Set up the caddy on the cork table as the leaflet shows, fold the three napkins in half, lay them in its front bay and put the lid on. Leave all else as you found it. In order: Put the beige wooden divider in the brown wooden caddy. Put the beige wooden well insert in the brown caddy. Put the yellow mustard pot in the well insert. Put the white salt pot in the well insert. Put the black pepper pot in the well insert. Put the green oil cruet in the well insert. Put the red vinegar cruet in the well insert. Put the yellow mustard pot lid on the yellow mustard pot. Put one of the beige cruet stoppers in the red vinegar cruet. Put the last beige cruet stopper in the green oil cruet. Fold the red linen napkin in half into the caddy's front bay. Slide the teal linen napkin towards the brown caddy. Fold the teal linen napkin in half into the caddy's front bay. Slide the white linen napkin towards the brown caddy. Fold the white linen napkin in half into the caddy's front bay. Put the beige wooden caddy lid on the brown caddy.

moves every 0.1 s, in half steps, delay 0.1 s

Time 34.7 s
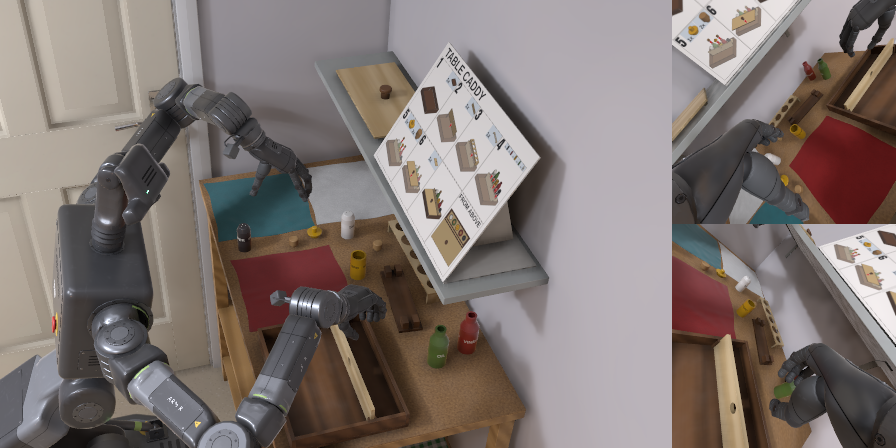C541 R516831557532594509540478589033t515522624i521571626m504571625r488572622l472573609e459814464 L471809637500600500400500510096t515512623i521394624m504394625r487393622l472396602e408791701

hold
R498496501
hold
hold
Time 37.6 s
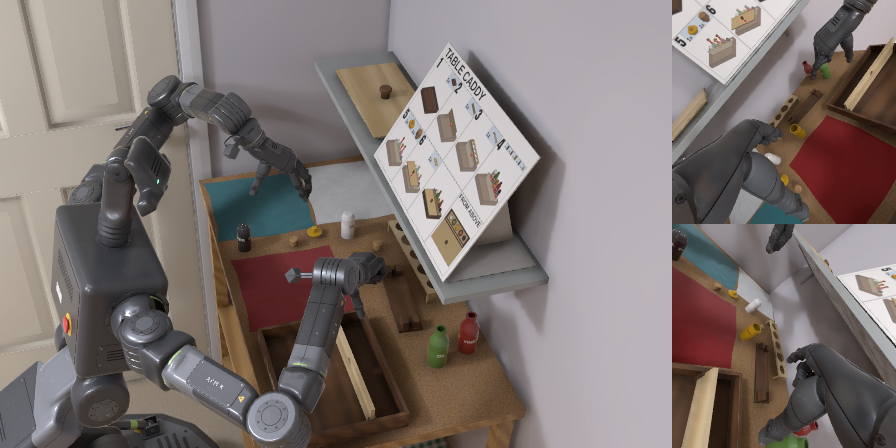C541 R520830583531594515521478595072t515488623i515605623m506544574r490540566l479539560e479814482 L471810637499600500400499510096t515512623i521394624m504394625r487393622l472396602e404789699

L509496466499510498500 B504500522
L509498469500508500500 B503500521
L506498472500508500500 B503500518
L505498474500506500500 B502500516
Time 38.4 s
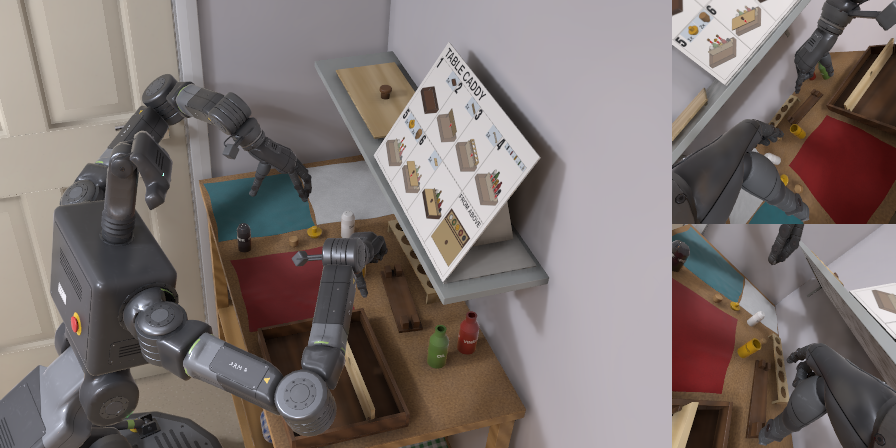C541 R520830597530594518512478597072t515488623i515605623m506544574r490540566l479539560e489814493 L471810637500600500400500509096t515512623i521394624m504394625r487393622l472396602e401787698

hold
hold
L496498500
hold
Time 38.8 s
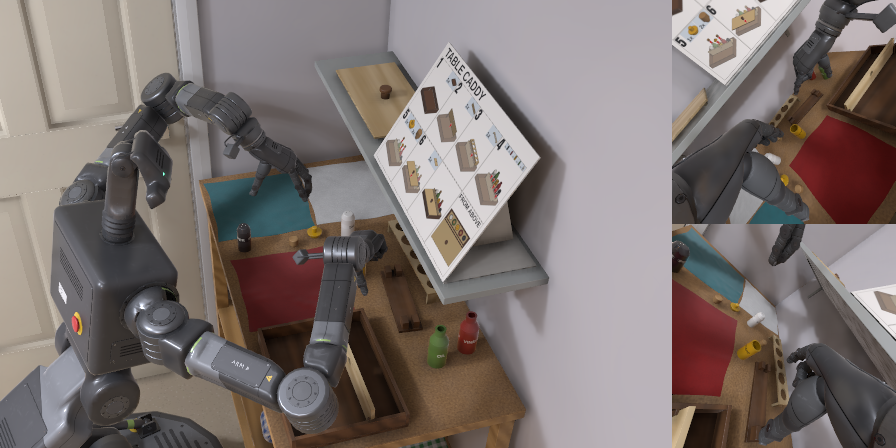C541 R521830598529594518512478597072t515488623i515605623m506544574r490540566l479539560e490814494 L471809637500600500400500510096t515512623i521394624m504394625r487393622l472396602e401787698

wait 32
R503504512497496495500t500505501i500496501
R510512527494494490500t500508502i500491502
R516524544489490486500t500514503i500484503m500499498r500500498l500500498
R519530554487488482500t500503501i500498501m500499500r499500500l500499500
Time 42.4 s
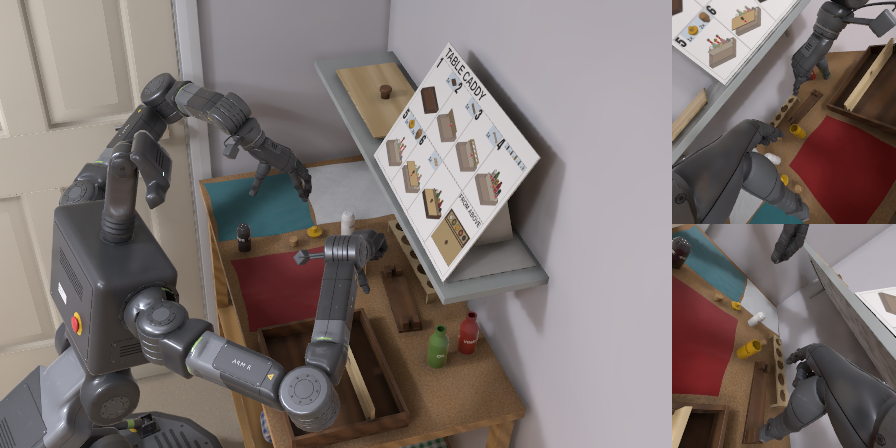C541 R522832601533593516508480598063t515493624i515599625m506544574r490540566l479539560e492814498 L471809637500600500400500510096t515512623i521394624m504394625r487393622l472396602e401787698

R522532559486486481500i500503500l500500501
R524532558486484481500m500500501r500500501l500500501
R524532558486484481500t500499499
R524532558486486481500
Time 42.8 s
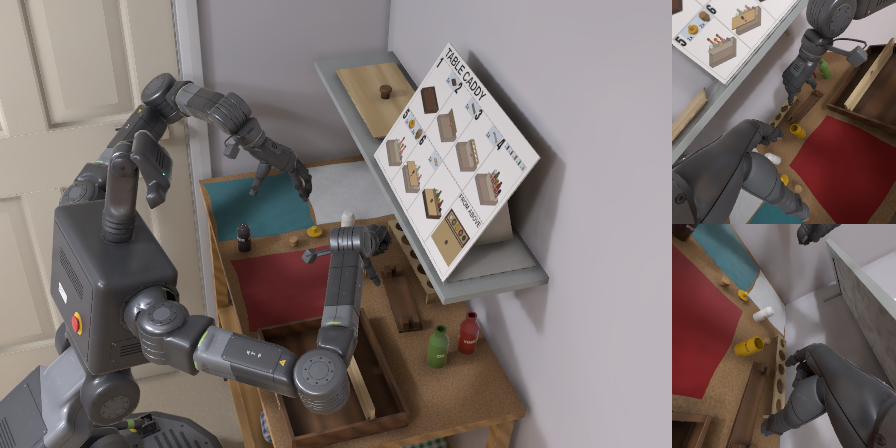C541 R527838612542590511497489599061t515495625i515598626m506543574r490540566l479539560e498815510 L471810637500600500400500510096t515512623i521394624m504394625r487393622l472396602e401787698

R524530558486486478500
R526530557487486480500e516500560
R530528556491486489500
R535524553496488498500
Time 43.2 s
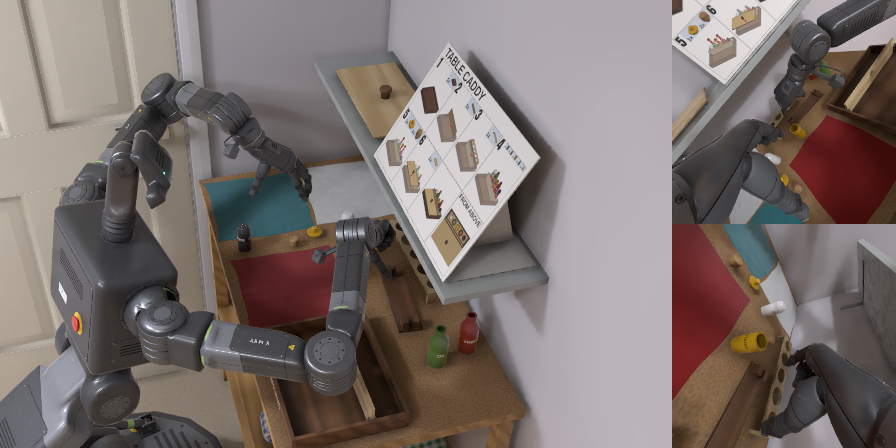C541 R533845623553585508487499599060t515495624i515599626m506543574r490540566l479539560e501816522 L471810637500600500400500510096t515512623i521394624m504394625r487393622l472396602e401787698

R542522552500488504500
R543520551500490504500
R543520551499490506500
R542518552499490506500
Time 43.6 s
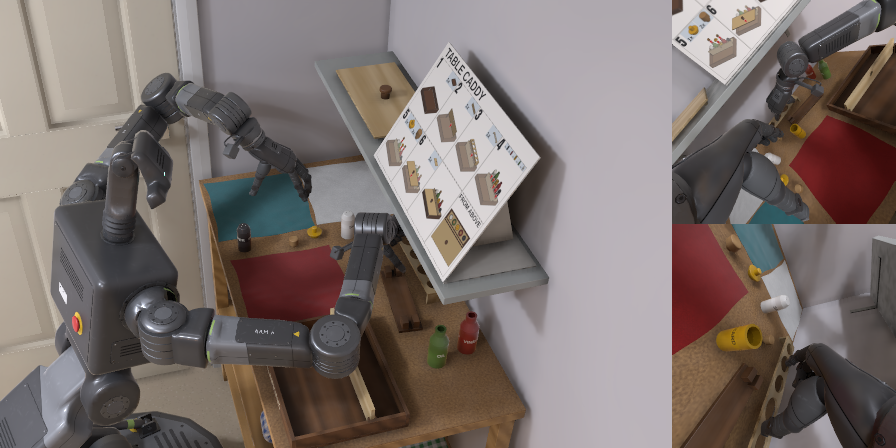C541 R541849633550586510479500598060t515495624i515599626m506543574r490540566l479539560e502818534 L471809637500600500400500510096t515512623i521394624m504394625r487393622l472396602e401787698

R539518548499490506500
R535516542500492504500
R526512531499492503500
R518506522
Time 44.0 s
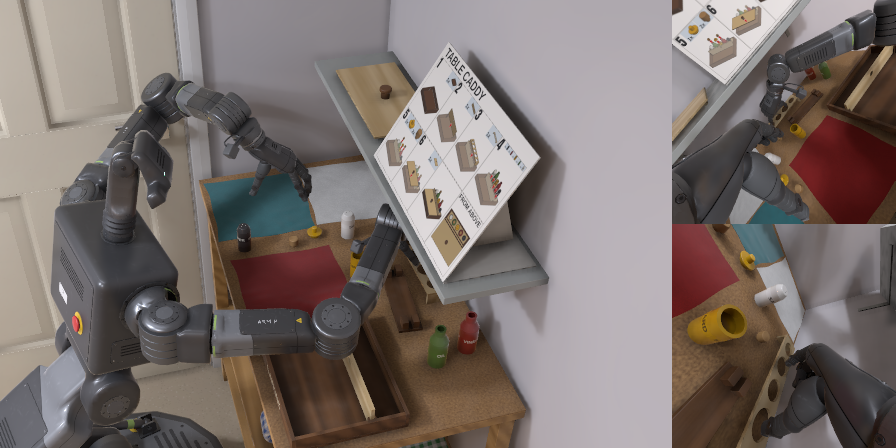C541 R549854643546588513473500596060t515495624i515599626m506543574r490540566l479539560e502821547 L471810637500600500400500510096t515512623i521394624m504394625r487393622l472396602e401787698

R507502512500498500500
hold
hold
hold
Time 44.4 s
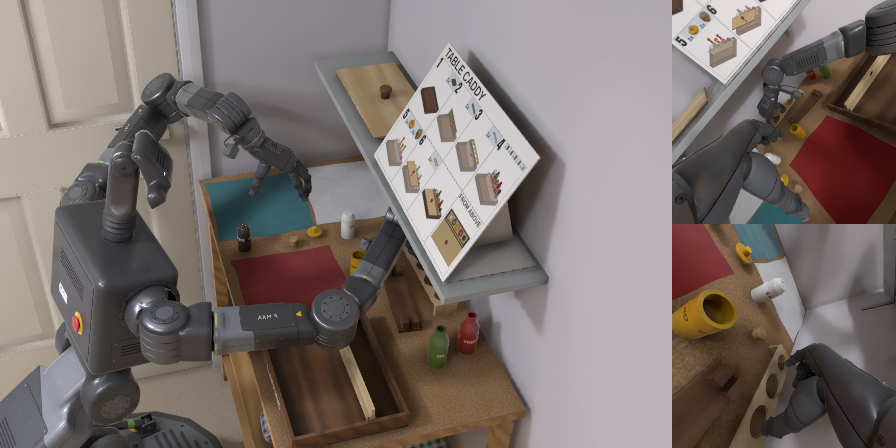C541 R551854645545588513471500596060t515495624i515599626m506543574r490540566l479539560e501821549 L471809637500600500400500510096t515512623i521394624m504394625r487393622l472396602e401787698

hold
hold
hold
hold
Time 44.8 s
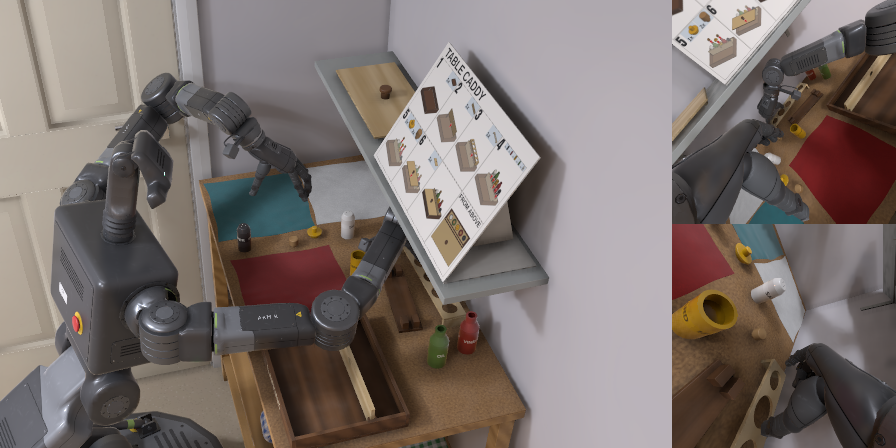C541 R551854645545588513472500596060t515495624i515599626m506543574r490540566l479539560e501821549 L471809637500600500400500510096t515512623i521394624m504394625r487393622l472396602e401787698

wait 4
R502498487
R508498474501498502500
R513498457499498503500e503498475
R516500450499498503500
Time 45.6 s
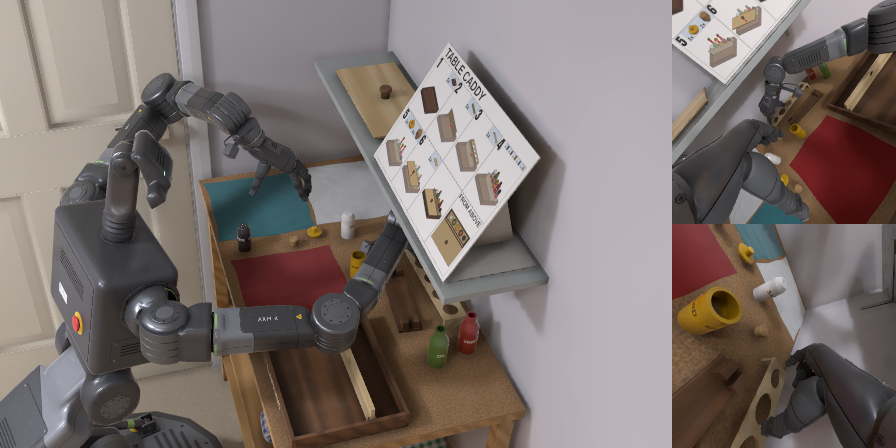C541 R552855641544589514471500596060t515495624i515599626m506543574r490540566l479539560e502821546 L471809637500600500400500510096t515512623i521394624m504394625r487393622l472396602e401787698

R517500445498498504500
R517502445499498506500
R521504447498498508500
R523508450498500508500
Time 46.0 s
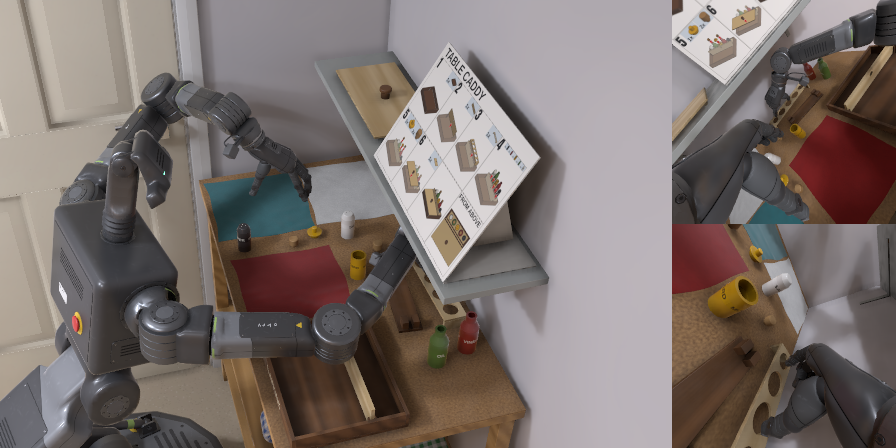C541 R556855630541590513470500595060t515495624i515599626m506543574r490540566l479539560e502822540 L471809637500600500400500510096t515512623i521394624m504394625r487393622l472396602e401787698

R517508463497500507500
R510504475499500506500
R504500488
hold
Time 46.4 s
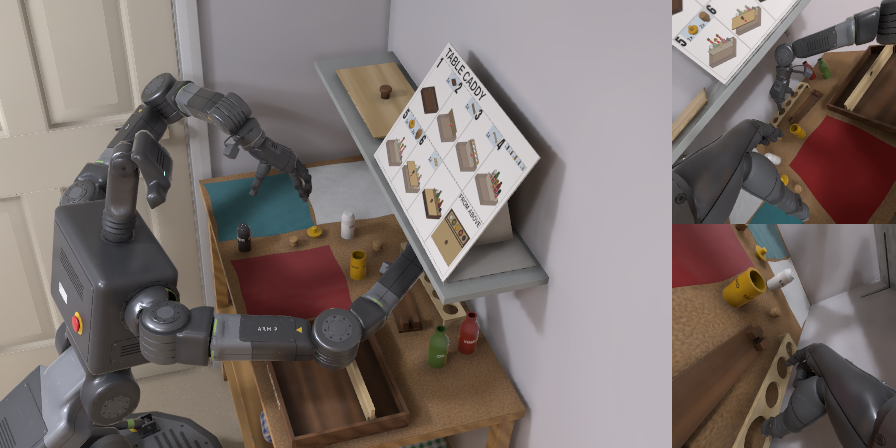C541 R559857625537592512469499595060t515495624i515599626m506543574r490540566l479539560e502823538 L471809637500600500400500510096t515512623i521394624m504394625r487393622l472396602e401787698

hold
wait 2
R497500499498500501500
R500504500
R503510501498500504500
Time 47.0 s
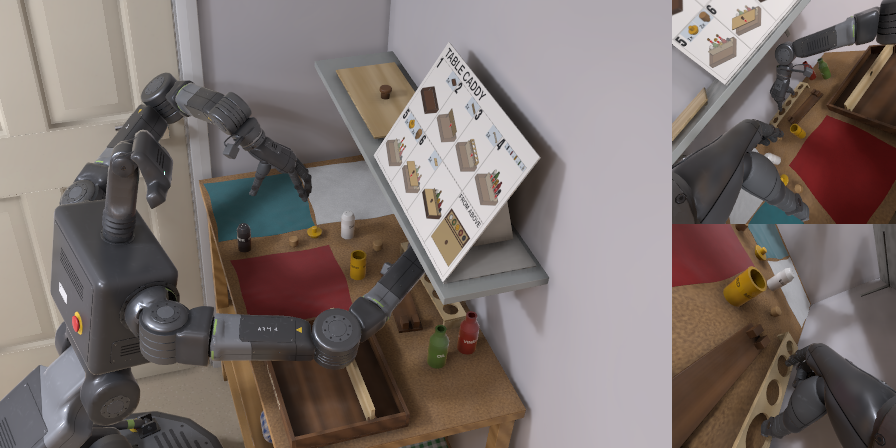C541 R559857624537592512469500595060t515495624i515599626m506543574r490540566l479539560e502823539 L471809637500600500400500510096t515512623i521394624m504394625r487393622l472396602e401787698

R504514502499500506500
R504514502498500508500
R506514501497500507500
R504510500
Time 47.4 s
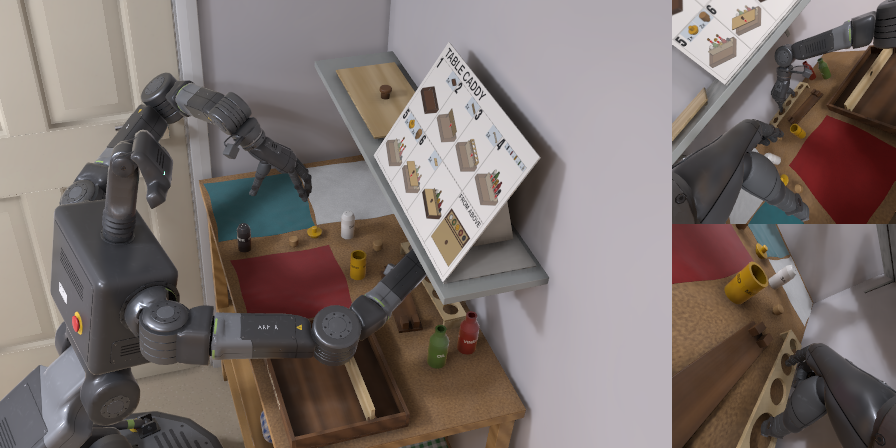C541 R560861625533594511470500595060t515495624i515599626m506543574r490540566l479539560e502823543 L471810637500600500400500510096t515512623i521394624m504394625r487393622l472396602e401787698

R502504499499500503500
R499500498
hold
hold
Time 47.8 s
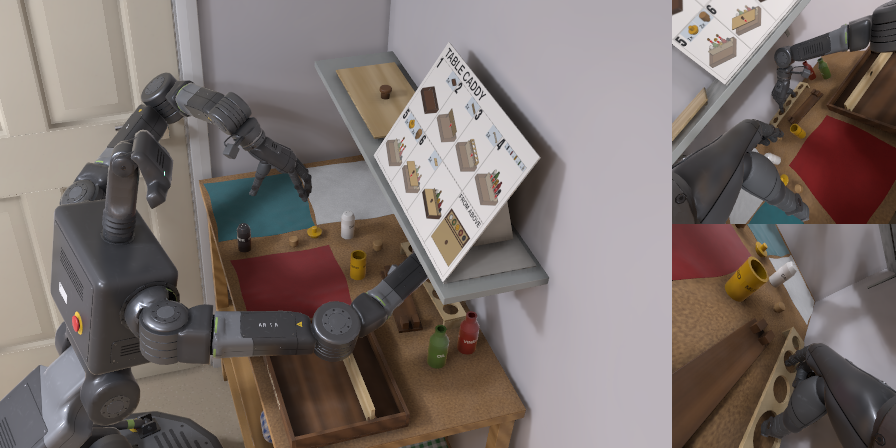C541 R561862625531595510469500595060t515495624i515599626m506543574r490540566l479539560e502823544 L471809637500600500400500510096t515512623i521394624m504394625r487393622l472396602e401787698

hold
Rt500504500i500498500
Rt500506500i500496500
Rt500506500i500496500
Rt500506500i500497500
Rt500506500i500497500
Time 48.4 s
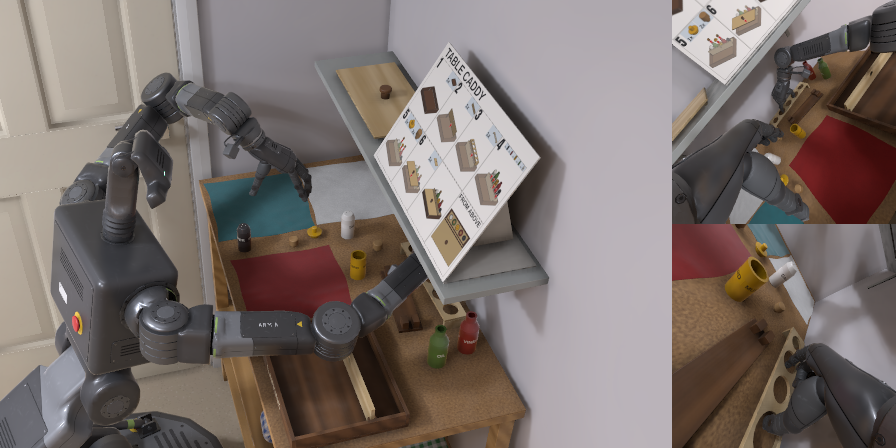C541 R561862625531595510469500595052t515501624i515594626m506543574r490540566l479539560e502824544 L471809637500600500400500510096t515512623i521394624m504394625r487393622l472396602e401787698

Rt500506500i500497500
Rt500505500i500497500
Rt500505500i500497500
Rt500505500i500497500
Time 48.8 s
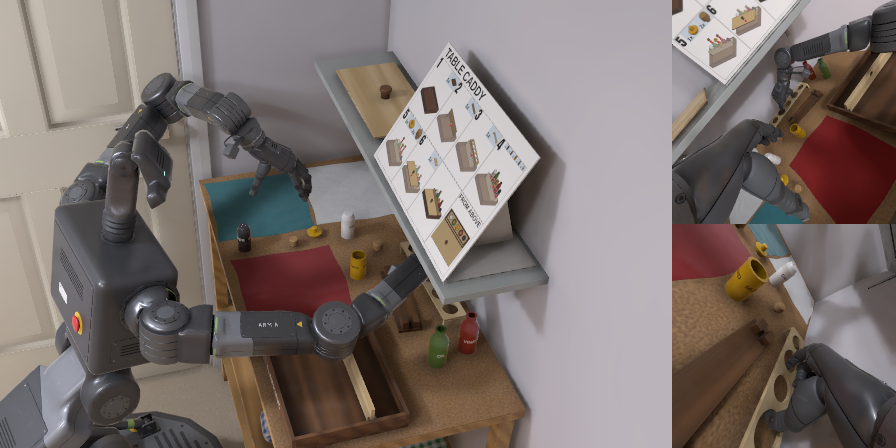C541 R561862625531595510469500595043t515509624i515590626m506543574r490540566l479539560e502823544 L471809637500600500400500510096t515512623i521394624m504394625r487393622l472396602e401787698

Rt500504500i500497500
Rt500499500i500497500
Rt500507500i500493500m500500499r500500499l500500499
Rt500516499i501485500m500500497r500500497l501500497
Rt501525497i501478499
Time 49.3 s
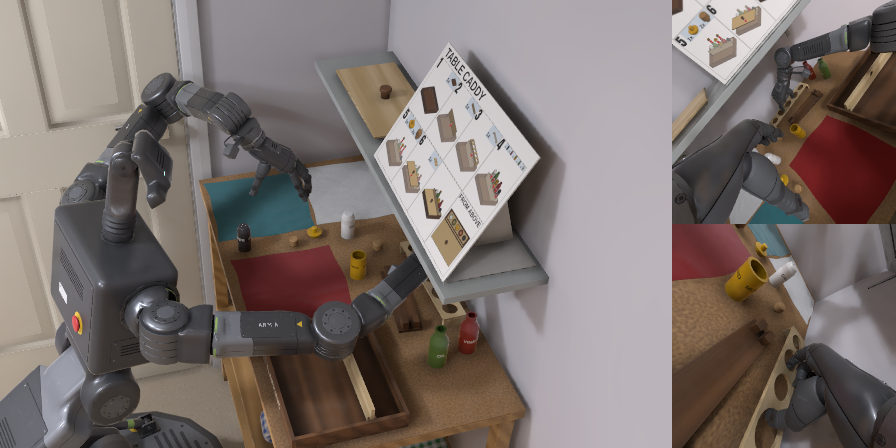C541 R561862625531595510469500595040t515511624i515587626m506543574r490540566l478539559e502823544 L471809637500600500400500510096t515512623i521394624m504394625r487393622l472396602e401787698

Rm500500497r500500497l501501497
Ri502477498m500500497r500500497l501500497
Rm500500497r500500497l500500498
Rt502523496m500500497r500500497l500500498
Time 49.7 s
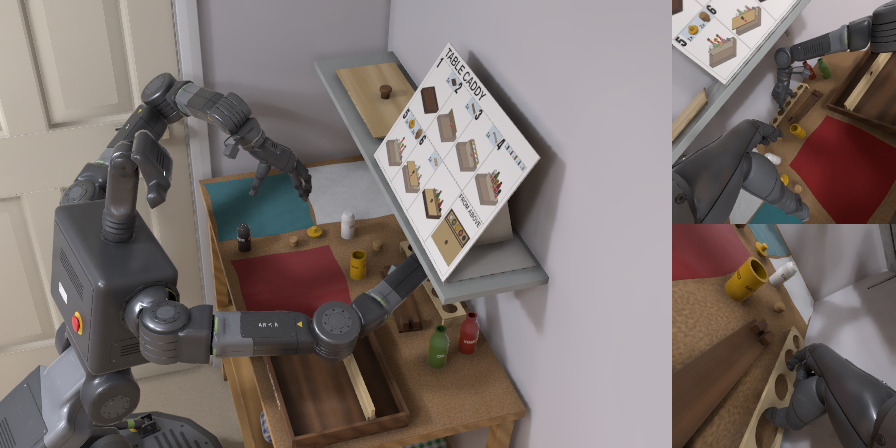C541 R561862625531595510469500595038t515512625i515587626m506543569r490540562l479539555e502823544 L471809637500600500400500510096t515512623i521394624m504394625r487393622l472396602e401787698

Rm500500497r500500497l500500498
hold
R496490500501500497500m500500497r500501498l500501498
R493476500501500494500
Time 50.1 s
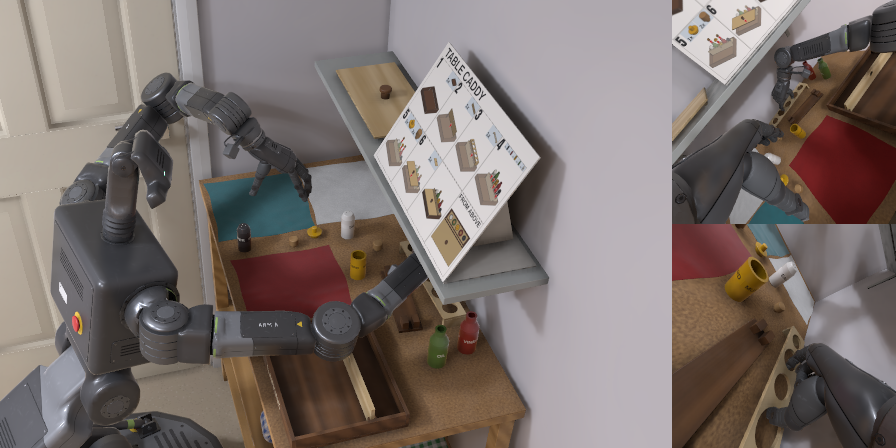C541 R561862625531595510469500595038t516513625i515587626m506543566r490540559l479540553e502823544 L471809637500600500400500510096t515512623i521394624m504394625r487393622l472396602e401787698

R488462496504500488500e503486470
R481454493506500482500m500501498r499501499l500501499e503484451
R471456492505500478500
R464466492507500477500
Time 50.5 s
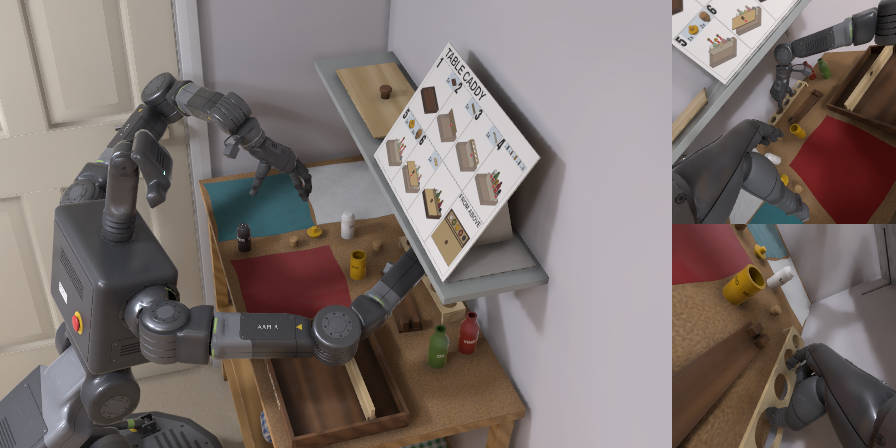C541 R559855624539591513469500595038t516513624i516587626m506544563r490541557l478541552e502821535 L471809637500600500400500510096t515512623i521394624m504394625r487393622l472396602e401787698

R461470491507500477500m500501500r500501499
R460474489507500477500
R460472489508500479500
R458470489507500481500
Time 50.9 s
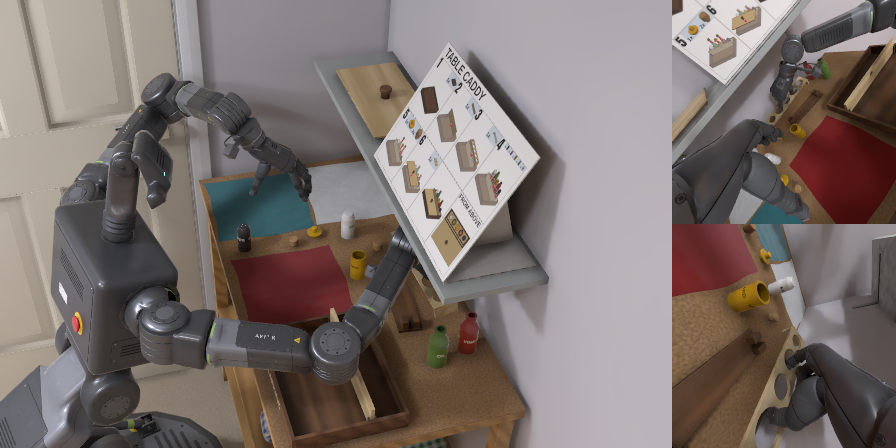C541 R554850623551584516470501595038t516513624i516587626m506545563r490542556l478541551e502821526 L471809637500600500400500510096t515512623i521394624m504394625r487393622l472396602e401787698

R454468484504500488500
R451462478501500497500
R451460474498502504500
R448458473498502508500
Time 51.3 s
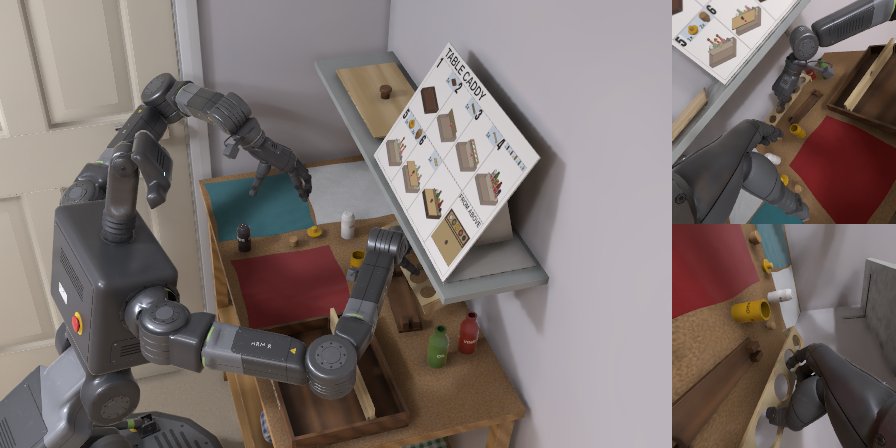C541 R544843619558579518470500595038t516513624i516587626m506545563r490542556l478541551e500819516 L471809637500600500400500510096t515512623i521394624m504394625r487393622l472396602e401787698

R450464470498500508500
R456472459497500511500e488482465
R464480449496500512500
R469484442496502512500
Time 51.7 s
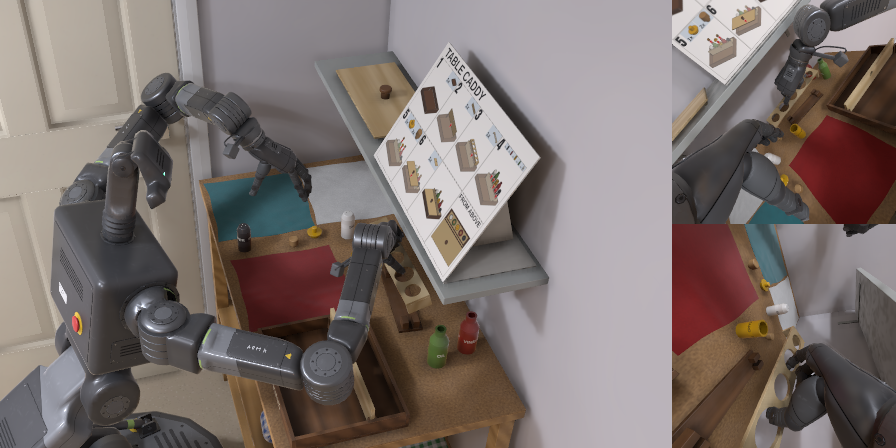C541 R536838612553583517471500596038t516513624i516587626m506545563r490542556l478541551e497815509 L471809637500600500400500510096t515512623i521394624m504394625r487393622l472396602e401786698

R471492438496500512500
R471492438496500512500
R472492440496500512500
R472492440496502512500
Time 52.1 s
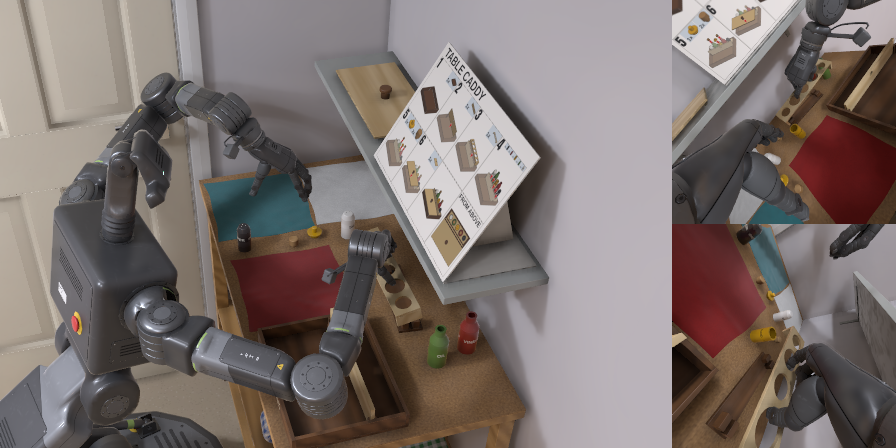C541 R531836601548587515471500596038t516513624i516587626m506545563r490542556l478541551e494815502 L471810637500600500400500510096t515512623i521394624m504394625r487393622l472396602e401787698

R475494438497502511500
R481498434496500509500
R485502434496500509500
R487504433498500508500
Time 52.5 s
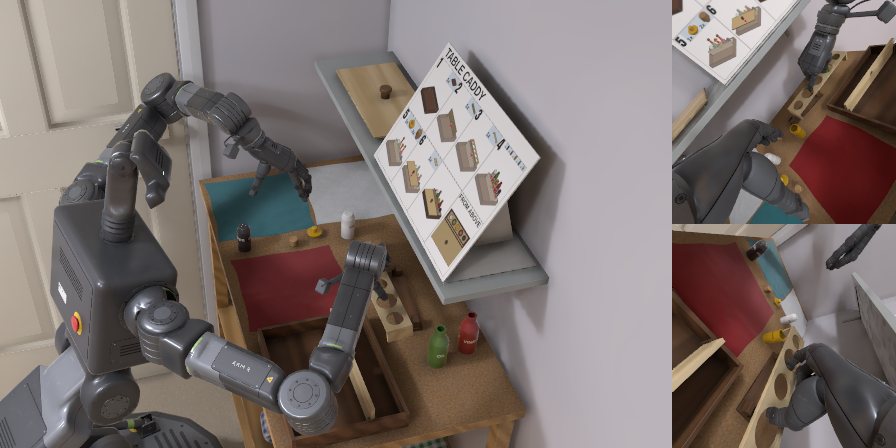C541 R526836587541590512471500596038t516513624i516587626m506545563r490542556l478541551e488816490 L471809637500600500400500510096t515512623i521394624m504394625r487393622l472396602e401787698

R488506435498502508500
R489506434498502508500
R488506435498500508500
R487506433497500507500
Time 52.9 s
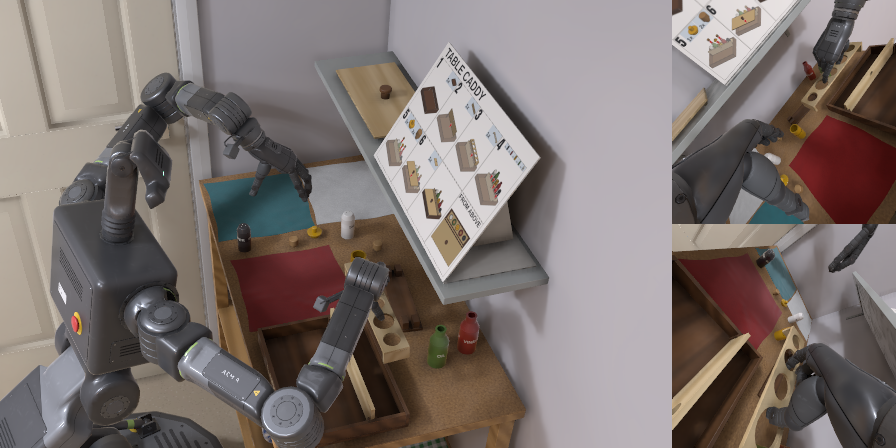C541 R524837576536592511472499596038t516513624i516587626m506545563r490542556l478541551e482816484 L471809637500600500400500510096t515512623i521394624m504394625r487393622l472396602e401787698

R489508436497500507500
R489514441497500507500
R490526450
R490536461
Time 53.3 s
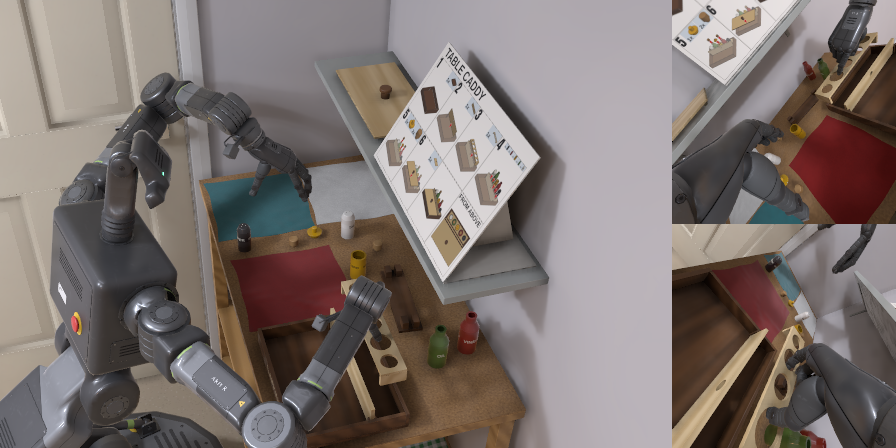C541 R522840562532594510472499596038t516513624i516587626m506545563r490542556l478541551e473816474 L471809637500600500400500510096t515512623i521394624m504394625r487393622l472396602e401787698

R491538475498502501500
R493530485
R496518493
R498506497
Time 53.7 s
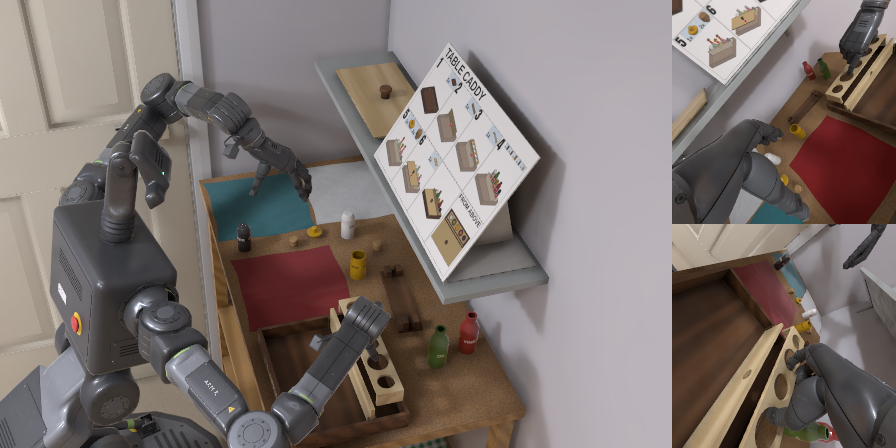C541 R521848557531595509473500596038t516513624i516587626m506545563r490542556l478541551e469817471 L471809637500600500400500510096t515512623i521394624m504394625r487393622l472396602e401787698

hold
hold
hold
R496498500500498500500
R496502500
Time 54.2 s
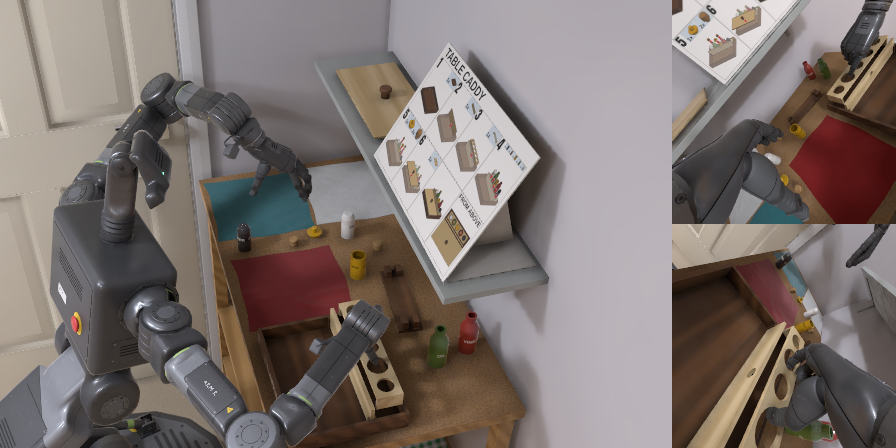C541 R521848557531595509473500596038t516513624i516587626m506545563r490542556l478541551e469817471 L471809637500600500400500510096t515512623i521394624m504394625r487393622l472396602e401787698

R494506499
R496508500
R497508499
R498508501
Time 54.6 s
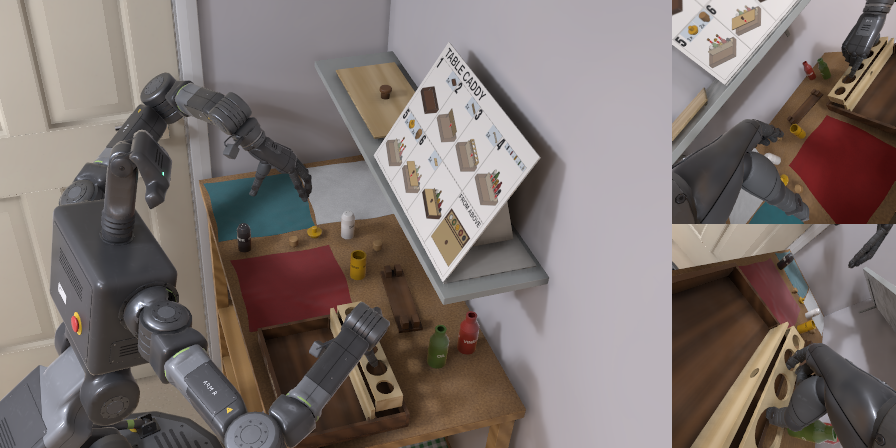C541 R521850556531595509472500596038t516513624i516587626m506545563r490542556l478541551e468817471 L471809637500600500400500510096t515512623i521394624m504394625r487393622l472396602e401787698

R498510501
R497510502
R497510499
R497510499
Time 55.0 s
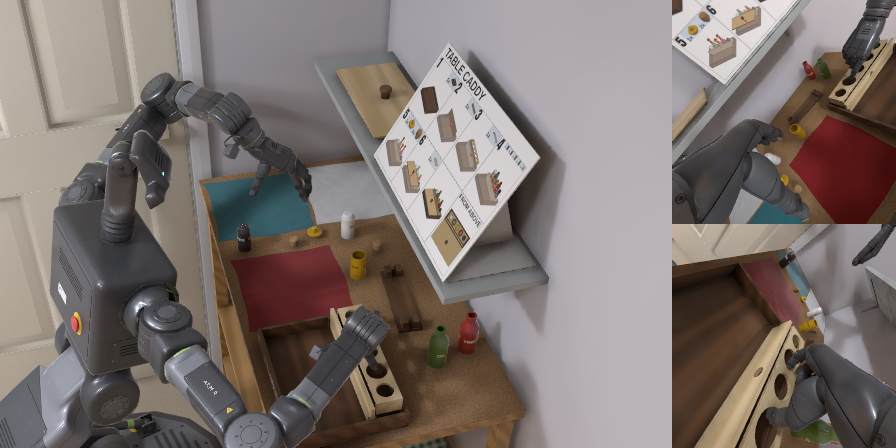C541 R521853556531595509472500596038t516513624i516587626m506545563r490542556l478541551e468817470 L471809637500600500400500510096t515512623i521394624m504394625r487393622l472396602e401787698

R498510501
R497510502
R497508502
R496510500
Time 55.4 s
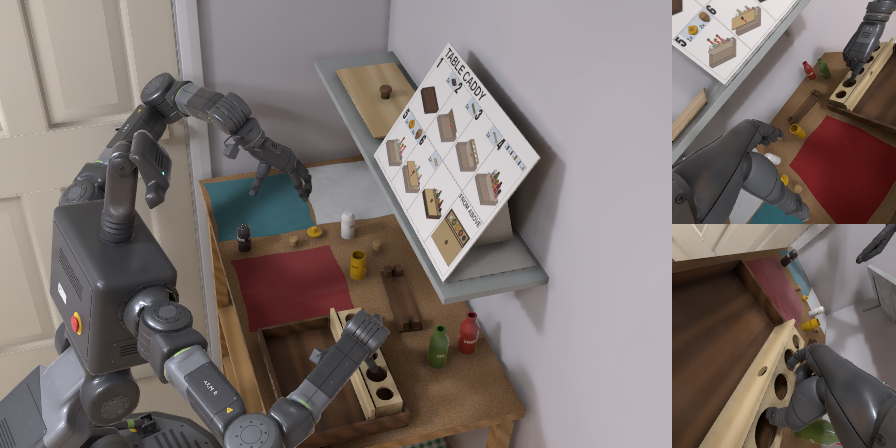C541 R521855556531595509472500596038t516513624i516587626m506545563r490542556l478541551e468817470 L471809637500600500400500510096t515512623i521394624m504394625r487393622l472396602e401787698

R497510499
R497510499
R498508501
R498508501502500499500
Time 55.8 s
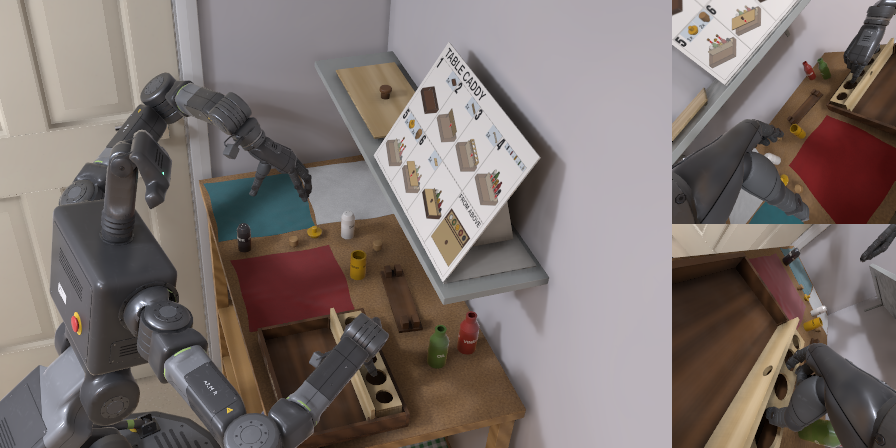C541 R521858556531595509472500596038t516513624i516587626m506545563r490542556l478541551e468817470 L471809637500600500400500510096t515512623i521394624m504394625r487393622l472396602e401787698

R498506501
R497506499
R497504499
R498504501
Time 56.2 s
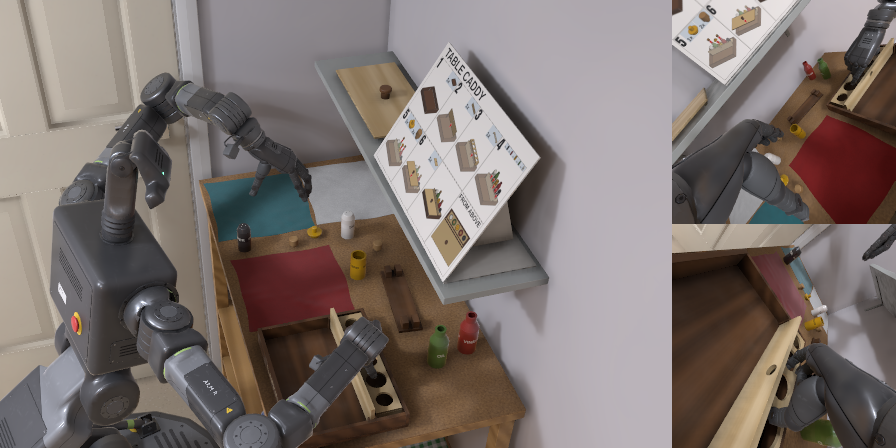C541 R521859556531594510472499596038t516513624i516587626m506545563r490542556l478541551e467817470 L471809637500600500400500510096t515512623i521394624m504394625r487393622l472396602e401787698

R498502501
R497502502
hold
hold
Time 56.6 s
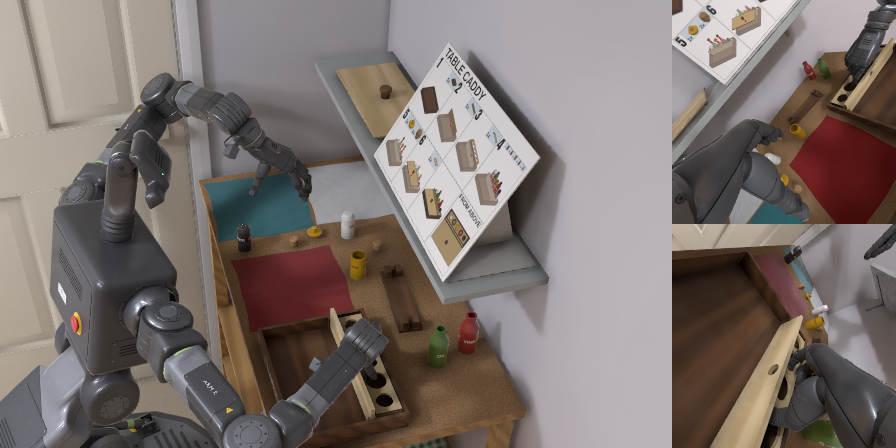C541 R521860556532594510472499596038t515512624i515587626m506545563r490542556l478541551e467817470 L471809637500600500400500510096t515512623i521394624m504394625r487393622l472396602e401787698

R498496501
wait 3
Rt503523496i501477498r500501499
hold
R497498499t502515498i501485499r500501500
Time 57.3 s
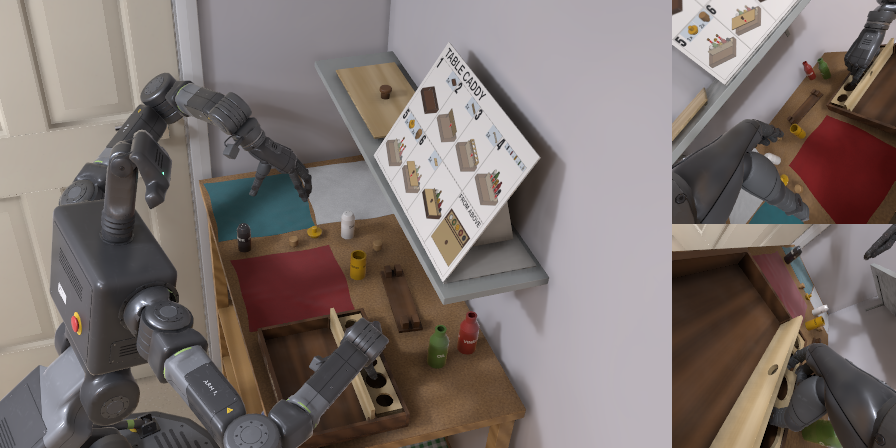C541 R521860557531594510472499596038t516513624i515587626m506545563r490542556l478541551e467817470 L471809637500600500400500510096t515512623i521394624m504394625r487393622l472396602e401787698

Rt500504500i501496500r500499500
Rt499499500i500501500
Rt499498500i500501500
Rt499498500i500502500
Rt500498500i500502500
Rt500491500i500507500m500499503r500499502l500499501
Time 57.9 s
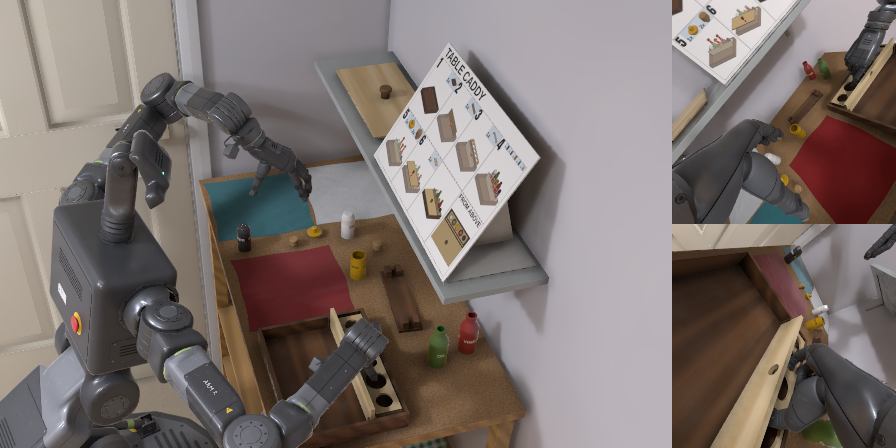C541 R521860556531594510472499596043t515509624i515590626m506545563r490542556l478541551e467817470 L471809637500600500400500510096t515512623i521394624m504394625r487393622l472396602e401787698

Rt500488500i500508500m500499507r500499503l501497503
Ri500505500m500498507r500499507l501498505
Ri500499500m500500506l500499503
Rt500499500i500498500m500500504l500500502
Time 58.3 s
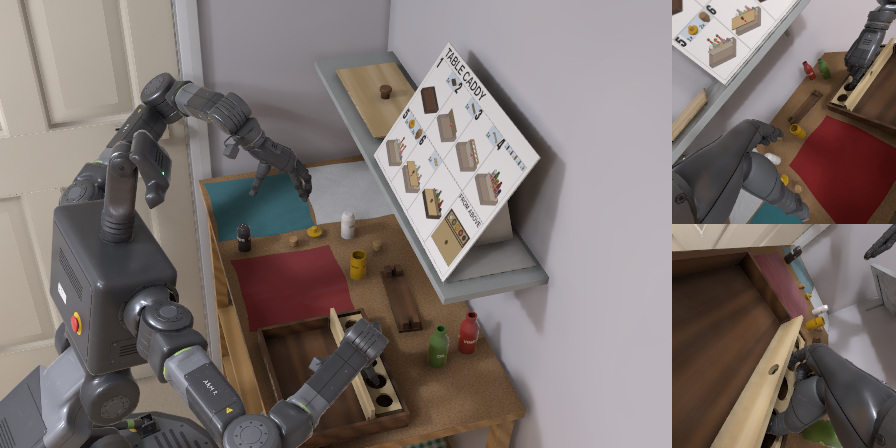C541 R521860556531594510472499596057t515498625i515598626m506543570r490540561l479539555e467817470 L471809637500600500400500510096t515512623i521394624m504394625r487393622l472396602e401787698

Rm500500503r500500502l500500502
Rm500500502r500500502
Rr500500502
Rm500500501r500500502l501500502
hold
R498486501t500504500i500496500l500500502
